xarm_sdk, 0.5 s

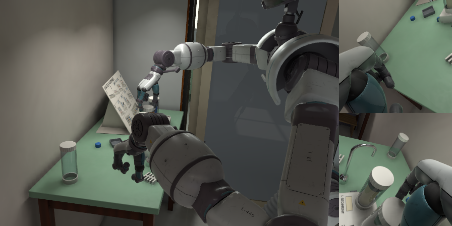R 627 -254 207, 0 0 -100, 58 82 0, 39, tips 21 17 153, 21 98 154, 9 54 92. L 561 250 134, 0 0 -100, -85 53 0, 18, tips 24 -31 133, 25 -86 136, 9 -54 93. Base. Camera 315 1028 663, 15 -93 -34, -98 -18 6
right.set_servo_cartesian([627.5, -253.5, 207.3, -179.8, 0.0, 144.6])
right.set_gripper_position(280)
right.move_thumb(21.2, 16.8, 153.4)
right.move_index(21.3, 98.4, 154.5)
right.move_middle(8.9, 54.4, 91.8)
left.set_servo_cartesian([561.4, 250.5, 133.8, -180.0, 0.0, -122.1])
left.set_gripper_position(129)
left.move_thumb(23.9, -31.3, 133.3)
left.move_index(25.5, -85.6, 135.5)
left.move_middle(8.9, -54.0, 92.9)
base.move(0.0, 0.0, 0.0)

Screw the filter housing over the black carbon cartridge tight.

right.set_servo_cartesian([627.4, -252.4, 207.1, -179.9, -0.5, 194.0])
right.set_gripper_position(275)
right.move_thumb(21.2, 17.1, 153.4)
right.move_index(21.3, 98.2, 154.5)
right.move_middle(8.9, 54.4, 92.0)
left.set_servo_cartesian([561.6, 250.5, 134.0, -180.0, 0.0, -122.1])
left.set_gripper_position(131)
left.move_thumb(24.4, -31.2, 133.3)
left.move_index(25.2, -85.1, 134.8)
left.move_middle(8.9, -54.0, 93.0)
base.move(0.1, 0.1, 0.0)
